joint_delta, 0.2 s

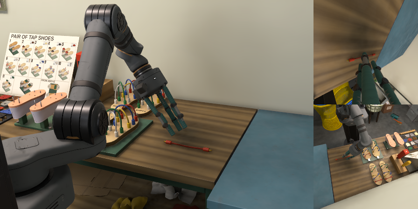R joints 41 -54 42 89 -60 84 -46, 544 -187 56, -14 -60 -79, 83 -51 24, 36. Torso joints 651. Base. Camera -460 -629 598, 82 42 -39, 43 -90 -6

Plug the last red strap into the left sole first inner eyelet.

R493482574533361543638500 B500500500
